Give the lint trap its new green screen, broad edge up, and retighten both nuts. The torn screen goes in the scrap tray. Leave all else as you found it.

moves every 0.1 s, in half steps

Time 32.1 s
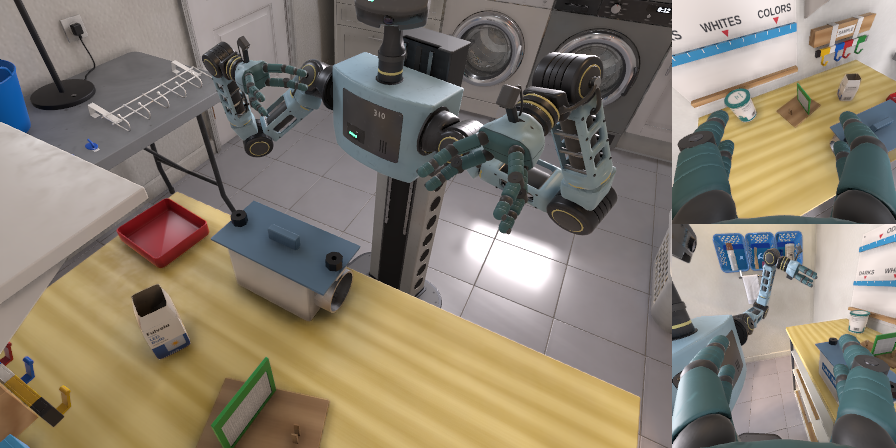C544 R468611474575507434434508425112t519434631i519566631m481566631r481434631e436679534 L543593360433550445442512581111t519566631i519434631m481434631r481566631e615632400

R501500503 L501498503
R501496503 L501494503
R501484503e500486500 L501484503e500486500
R501468503e500470500 L500468504e500470500
R500452504e500452500 L500452504e500452500
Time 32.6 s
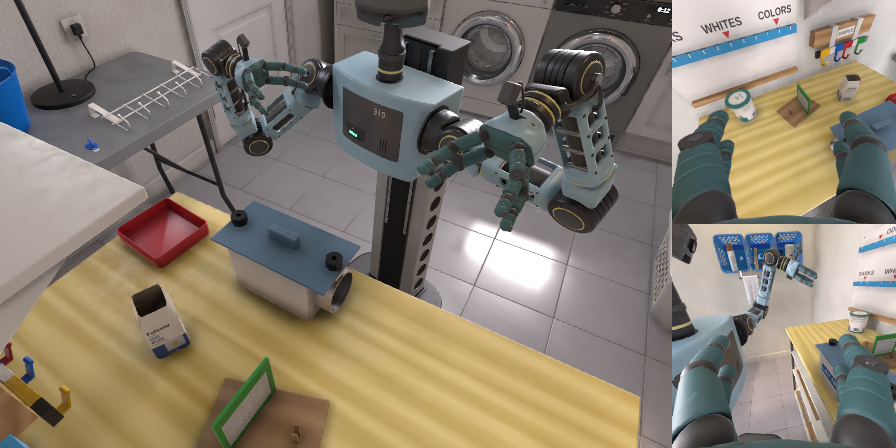C544 R468609474575507434434508425112t519434631i519566631m481566631r481434631e436677533 L543591360433550445442512581111t519566631i519434631m481434631r481566631e615630400

R500438504e494440498 L500436504e502438501
R500434504e493436497 L501432503e502432501
R501436503e494438498 L501434503e500436500
R501440503e498442499 L501440503e500440500
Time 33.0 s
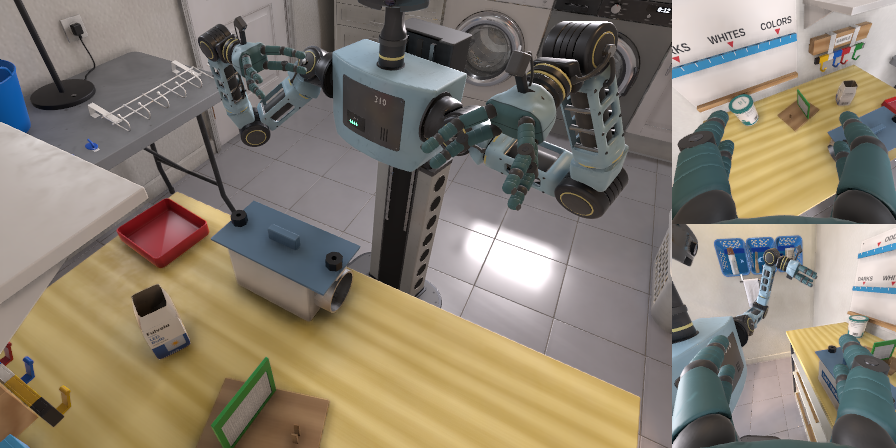C544 R468599474575507434434508425112t519434631i519566631m481566631r481434631e435667533 L543582360433550445442512581111t519566631i519434631m481434631r481566631e616621400

R501442503e500444500 L501442503e500444500
R501444503e502444501 L501444503e500444500
R501442503e502444501 L500442504e500444500
R501440503e501442498 L500438504e500440500
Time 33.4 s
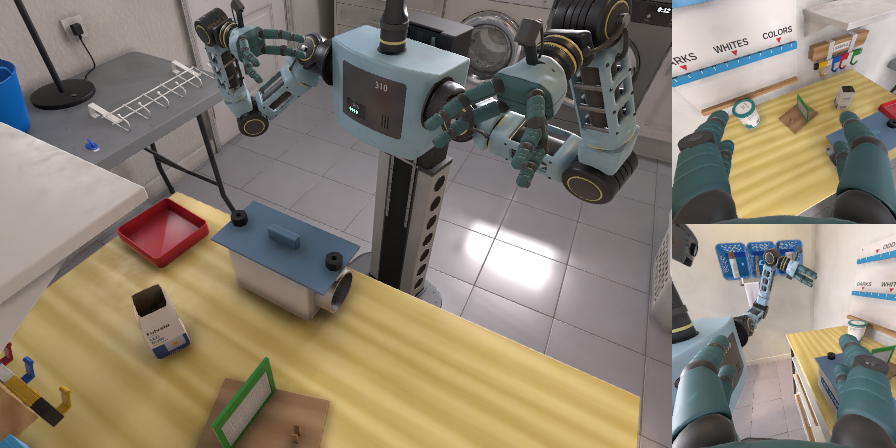C544 R468590474575507434434508425112t519434631i519566631m481566631r481434631e435658533 L543573360433550445442512581111t519566631i519434631m481434631r481566631e616612400

R501440503e501442498 L500438504e500440500
R500442504e500442500 L501440503e500442500
R500448504e506448502 L501448503e500450500
R500462504e509460504 L501462503e498464499
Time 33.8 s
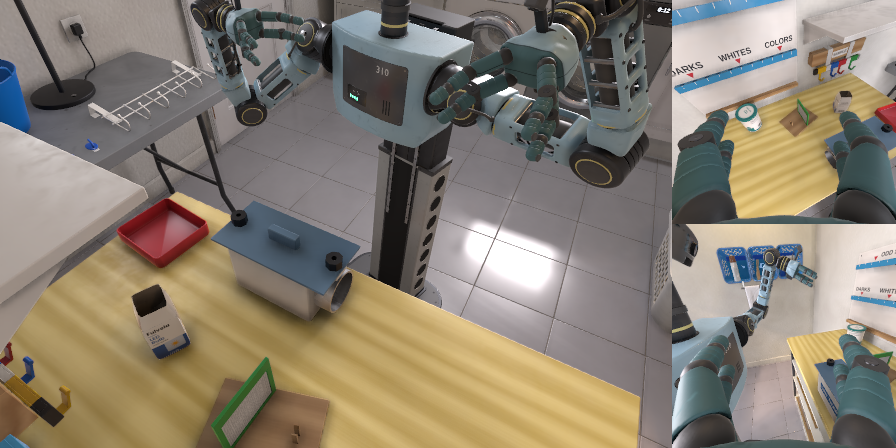C544 R468581474575507434434508425112t519434631i519566631m481566631r481434631e435649533 L543564360433550445442512581111t519566631i519434631m481434631r481566631e616603400

R501478503e509476504
hold
hold
hold
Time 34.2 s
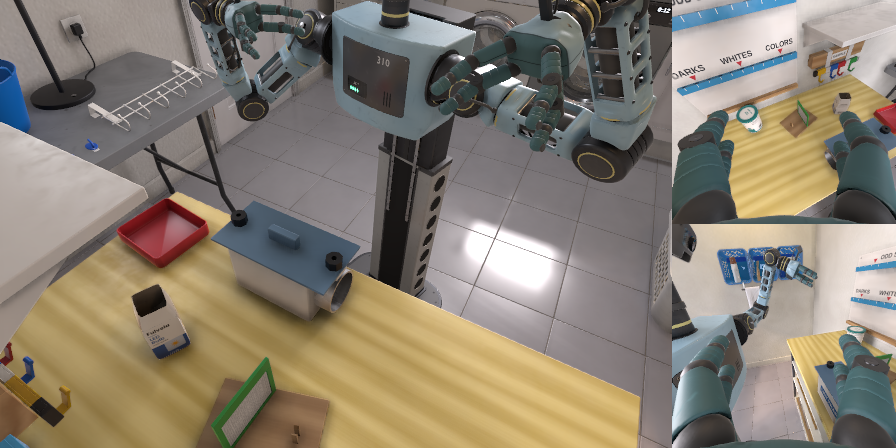C544 R468579474575507435434508425112t519434631i519566631m481566631r481434631e437647534 L543561360433550445442512581111t519566631i519434631m481434631r481566631e615601400

hold
L500496504
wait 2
L499500502499502497500
L498506499496506494500
L495516496490512487500
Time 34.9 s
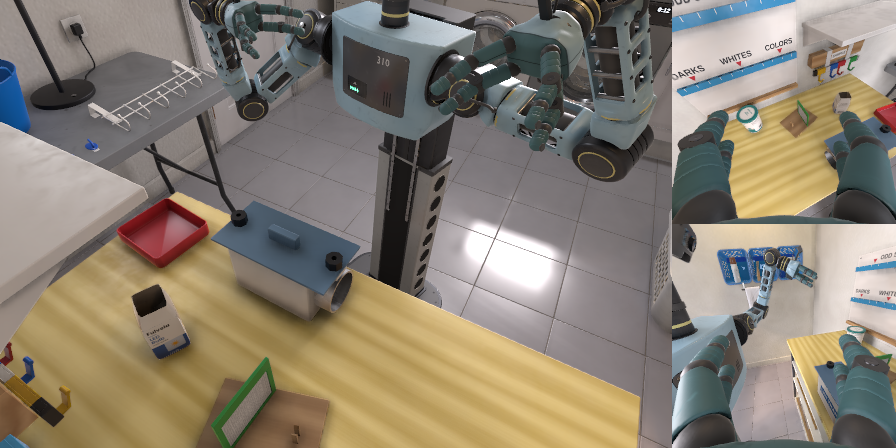C544 R468579474575507434434508425112t519434631i519566631m481566631r481434631e437647534 L543561360433550446443513581111t519566631i519434631m481434631r481566631e615600400

L492526492486520481500
L487538490481530473500e490518492
L481548488477538467500e489522491
L474556489471548460500e482524486
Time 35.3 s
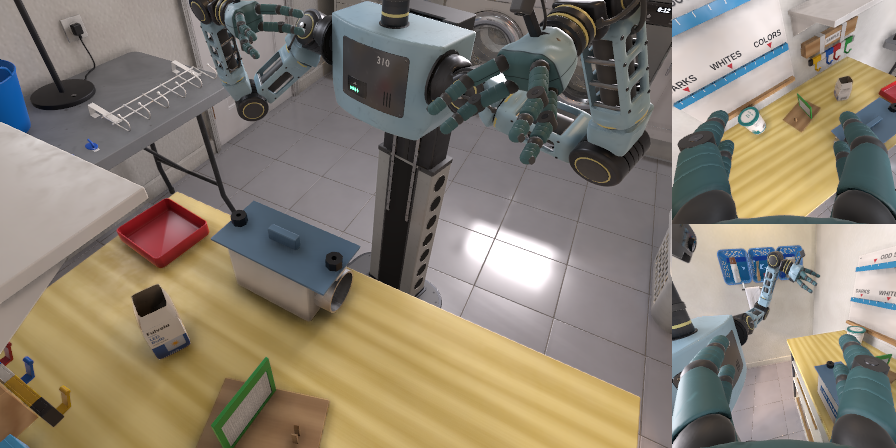C544 R468579474575507434434508425112t519434631i519566631m481566631r481434631e436647534 L541567358432554450457526586111t519566631i519434631m481434631r481566631e614603399

L467566491465558455500e478526484
L459574494459570452500e475526483
L449580498454582450500e471526481
L439584505450594449500e467524480
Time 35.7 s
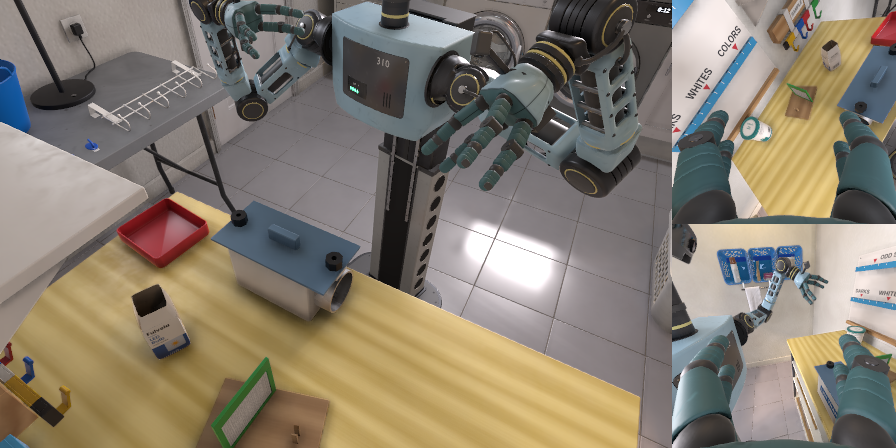C544 R468579474575507434434508425112t519434631i519566631m481566631r481434631e436647533 L535578356432562462497550587111t519566631i519434631m481434631r481566631e611607397

L429588514443604450500e458522476
L422590521438614452500e453520474
L415590532434624455500e450520475
L409588542431634458500e443512471
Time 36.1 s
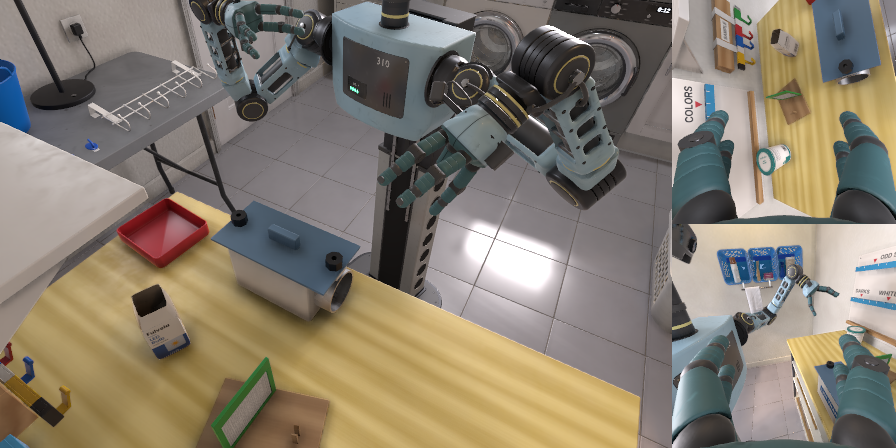C544 R468579474575507434434508425112t519434631i519566631m481566631r481434631e436647533 L523592359433572481556565551111t519566631i519434631m481434631r481566631e604611393

L407584552429642462500e434508470
L407582561428648465500e434500470
L411578567428652470500e432494471
L417576569430654475500e433488474
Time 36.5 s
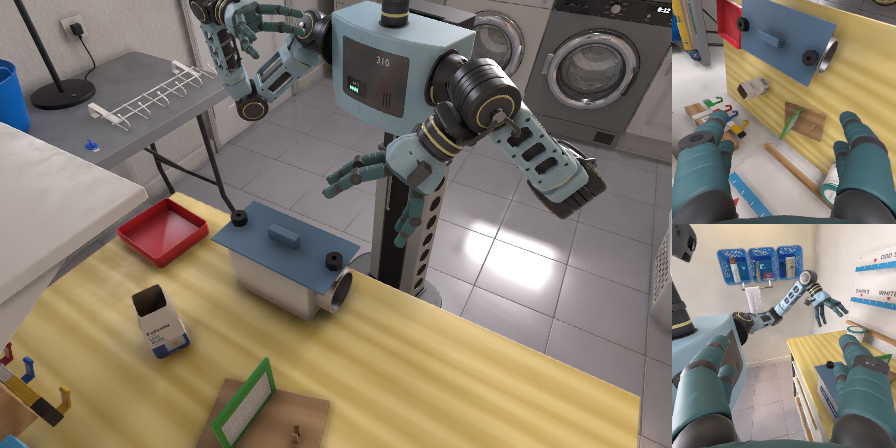C544 R468579474575507434434508425112t519434631i519566631m481566631r481434631e437646534 L509606367442582500578555471111t519566631i519434631m481434631r481566631e594611388

L425570570434654477500e432480476
L436568569438652478500e435476479
L447564564441648480500e436470482
L458560558449644481500e439468485
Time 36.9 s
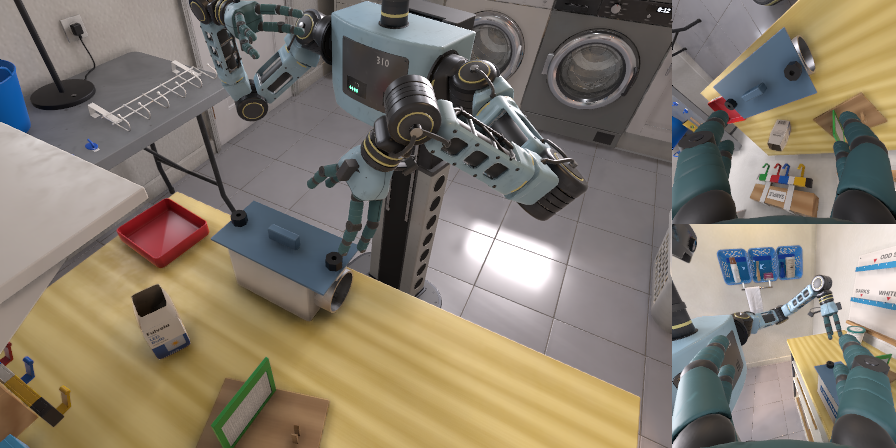C544 R468579474575507434434508425112t519434631i519566631m481566631r481434631e436646534 L498617378459591512531525408111t519566631i519434631m481434631r481566631e584608385

L468554550456636481500e446464488
L478548543462626482500e454464491
L486544533466614483500e457460493
L494538526472602484500e463464495
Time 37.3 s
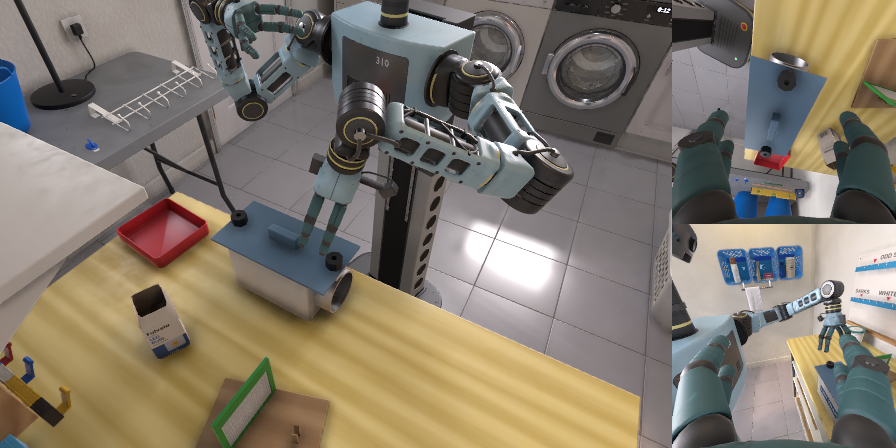C544 R468579474575507434434508425112t519434631i519566631m481566631r481434631e436646534 L494626385478597513464504407111t519566631i519434631m481434631r481566631e576602383

Re502498501 L499532519477588484500e468466498
L502526512482574486500e472472499
L503520508486560487500e480474500
L505514504491544490500e485484500
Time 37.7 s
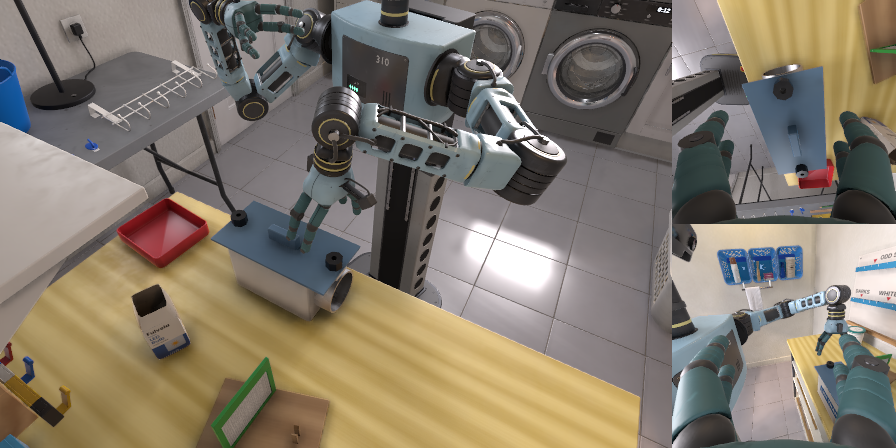C544 R468579474575507434434508425112t519434631i519566631m481566631r481434631e437646534 L494631387491599509428499431111t519566631i519434631m481434631r481566631e572597383

L505508504494530493500e491488501
hold
hold
L502500501
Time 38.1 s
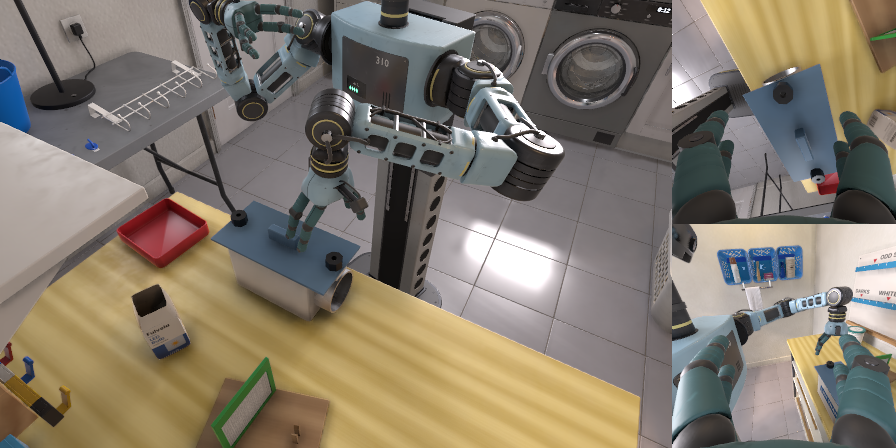C544 R468579474575507434434508425112t519434631i519566631m481566631r481434631e436646534 L494632387495600507419500441111t519566631i519434631m481434631r481566631e571596383

hold
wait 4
L503498503
hold
L503496503
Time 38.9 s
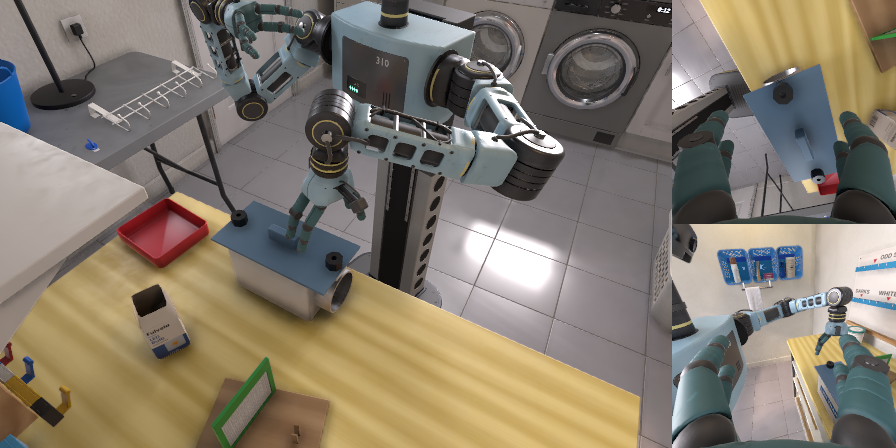C544 R468579474575507434434508425112t519434631i519566631m481566631r481434631e436646534 L494632387495600507419500441111t519566631i519434631m481434631r481566631e571596383

hold
hold
hold
hold
R500498500501500498500
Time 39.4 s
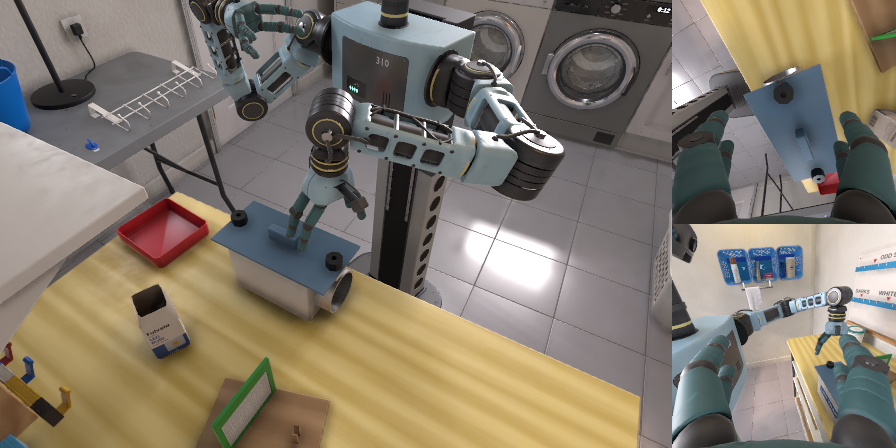C544 R468579474575507434434508425112t519434631i519566631m481566631r481434631e436646534 L494631387495600507419500441111t519566631i519434631m481434631r481566631e571596383

R499500497507500494500
R498500490515500489500e498496490
R496502483526500480500e496494483
R494502474538500472500e496492474
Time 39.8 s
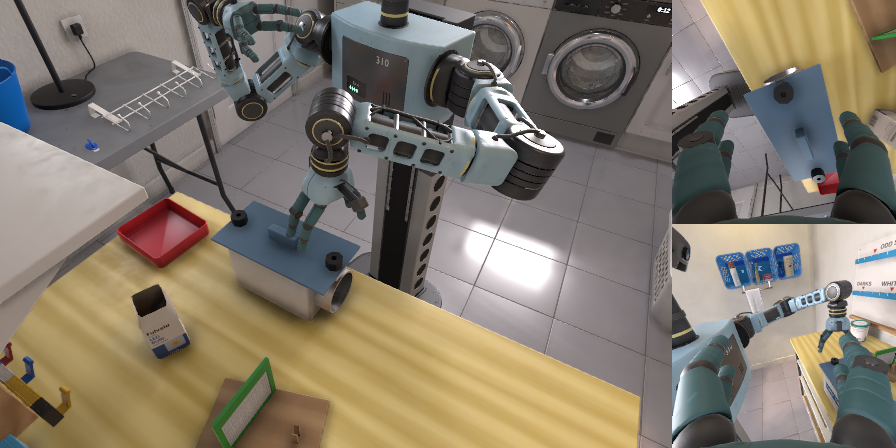C544 R467579472576507435435519426112t519434631i519566631m481566631r481434631e436646533 L494631387495600507419500441111t519566631i519434631m481434631r481566631e571596383

R492504462550502464500e493490471
R492506453561502458500e491484466
R494510443574504453500e488482460
R497514436585504447500e488478456
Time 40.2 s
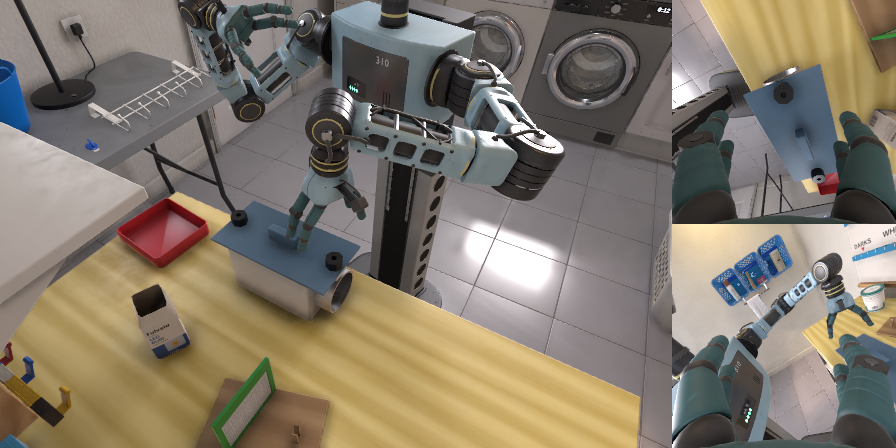C544 R466580464578511438443556439112t519434631i519566631m481566631r481434631e435644528 L494631387495600507419500441111t519566631i519434631m481434631r481566631e571596383

R501520426598508443500e488474451
R504526419609512442500e489470450
R507532412620518442500e488464445
R512540405629524441500e489460443
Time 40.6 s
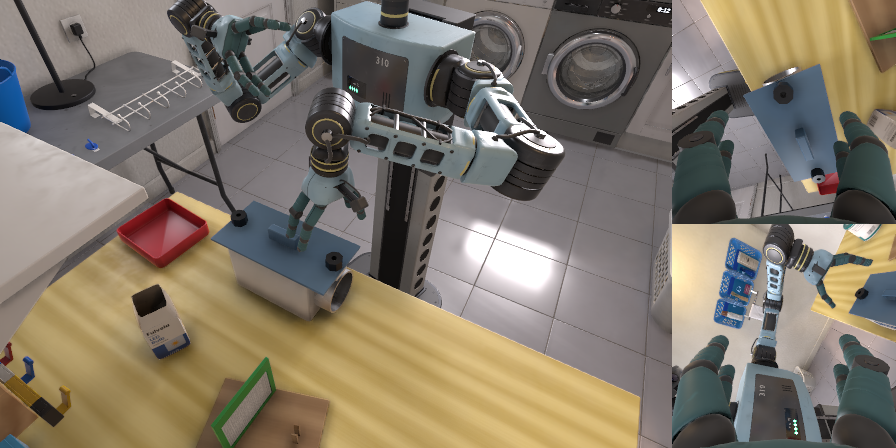C544 R466584451580521443466593487112t519434631i519566631m481566631r481434631e433640520 L494631387495600507419500441111t519566631i519434631m481434631r481566631e571596383

R515546402636532444500e490456442
R520556400644542448500e493452440
R520564400648552454500e493444440
R521572405650562459500e496444442
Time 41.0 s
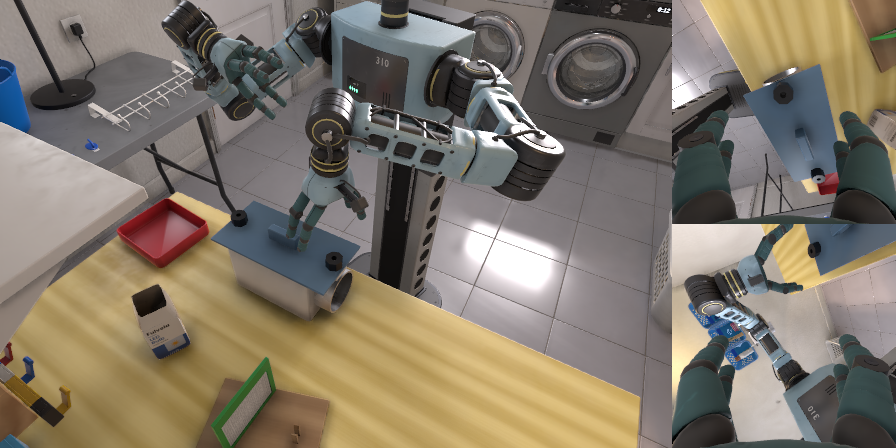C544 R469594436578540451498579562112t519434631i519566631m481566631r481434631e432632511 L494631387495600507419500441111t519566631i519434631m481434631r481566631e571596383

R516580409649574465500e497440445
R512586416648586473500e499436445
R504590424643596480500
R494590432635606488500
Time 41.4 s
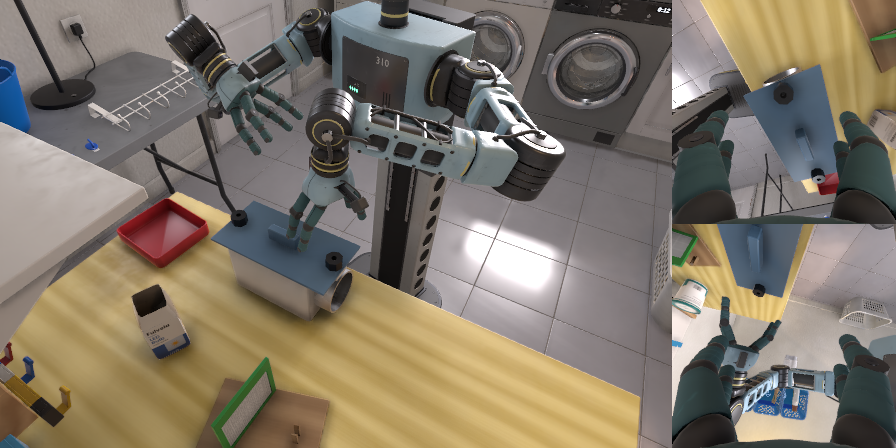C544 R470607422566565462541510590112t519434631i519566631m481566631r481434631e432623502 L494632387495600507419500441111t519566631i519434631m481434631r481566631e571596383

R481588442625616496500
R468584452615622505500
R458578461601626512500e509434463
R448570469588628518500e509434467
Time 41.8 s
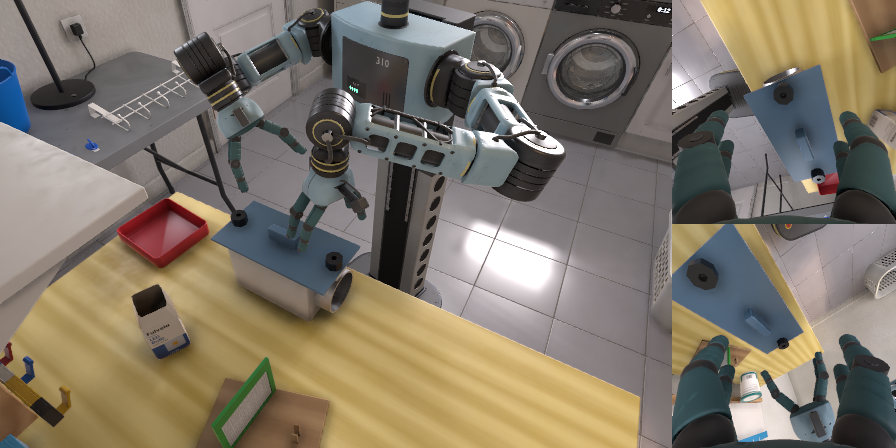C544 R465621414544586475586467540112t519434631i519566631m481566631r481434631e433614495 L494632387495600507419500441111t519566631i519434631m481434631r481566631e571596383

R440560477573628522500e512442472
R433548485561624526500e514444471
R432538491549618529500e514448478
R432528497538608529500
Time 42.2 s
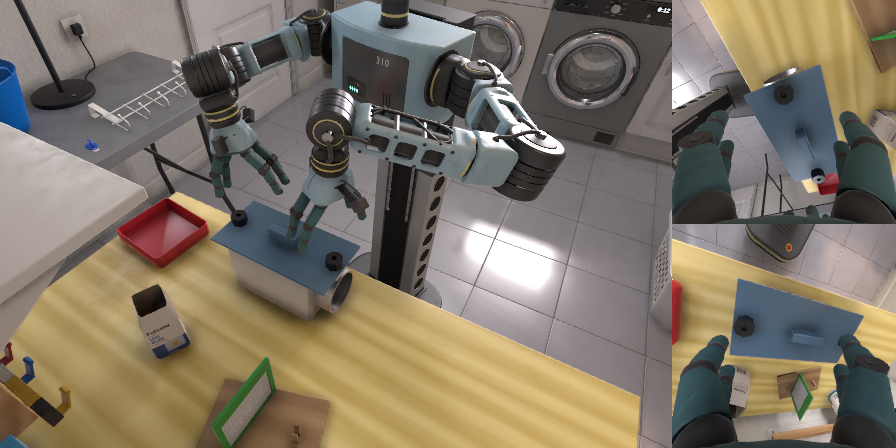C544 R455630411518597485592478468112t519434631i519566631m481566631r481434631e435605491 L494632387495600507419500441111t519566631i519434631m481434631r481566631e571595383

R435518501527598529500
R440510503519586527500
R448504504513572525500e512472488
R456502506509556519500e508472490
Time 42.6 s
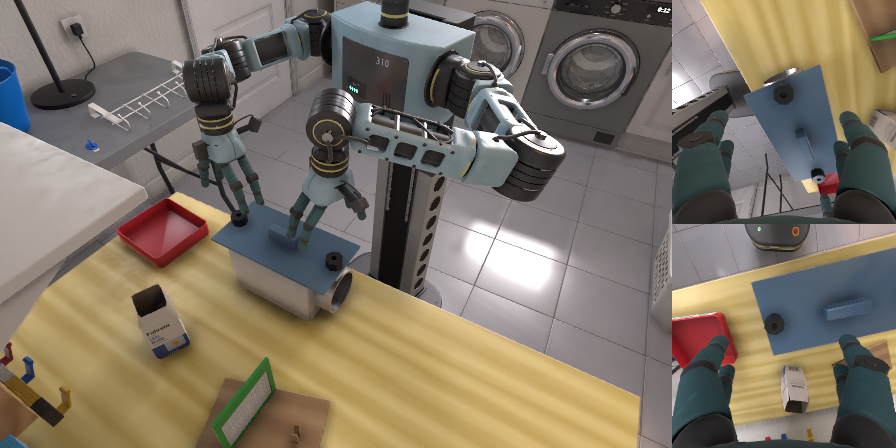C544 R445632411499600493570495429112t519434631i519566631m481566631r481434631e436600489 L494632387495600507419500441111t519566631i519434631m481434631r481566631e571596383

R470498505505540515500e506482496
R481498505502524510500e505486493
hold
hold
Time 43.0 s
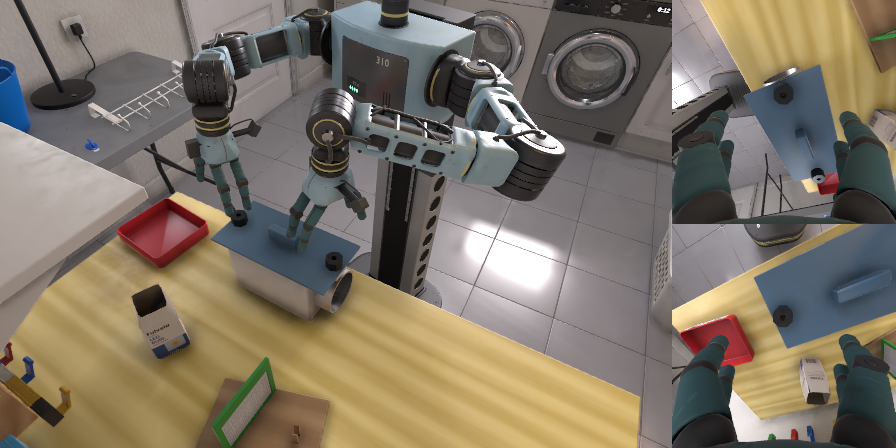C544 R442632412493600495560500420112t519434631i519566631m481566631r481434631e437597488 L494631387495600507419500441111t519566631i519434631m481434631r481566631e571595383

R500500504500502500500
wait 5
R500498506
hold
hold
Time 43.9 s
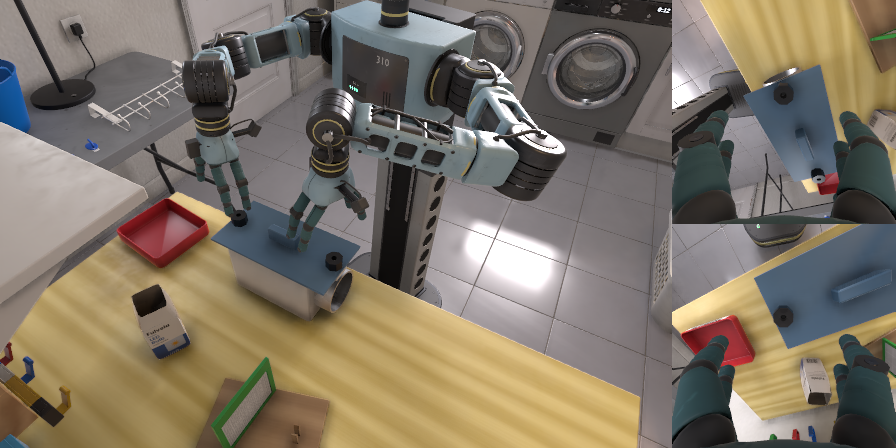C544 R442632412493600495559500419112t519434631i519566631m481566631r481434631e437597488 L494632387495600507419500441111t519566631i519434631m481434631r481566631e571595383

hold
Rt500503500i500497500m500497500r500503500 L500500504t500497500i500504500m500504500r500496500
R500500504t500512500i500488500m500488500r500512500 L500502504t500488500i500512500m500512500r500488500
R500502504t500512500 Lt500488500i500512500m500512500r500488500
R502504505t500511500i500489500m500489500r500511500 L501504503t500489500i500511500m500511500r500489500
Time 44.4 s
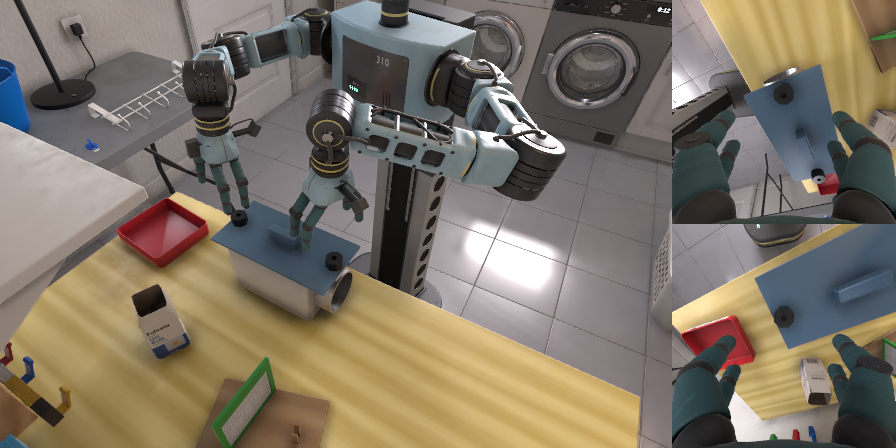C544 R442632412493600495559500419096t519444631i519557632m481557632r481443632e437597488 L494632387495600507419500441096t519556631i519443631m481443631r481557631e571595383

Rt500511500i500490500m500490500r500510500 Lt500489500i500511500m500511500r500489500
Rt500511500i500489500m500489500r500511500 L501504503t500489500i500511500m500511500r500489500
R501502503t500511500i500489500m500489500r500511500 L500502504498500499500t500489500i500511500m500511500r500489500
Rt500511500i500490500m500490500r500510500 L500504504t500489500i500511500m500511500r500489500
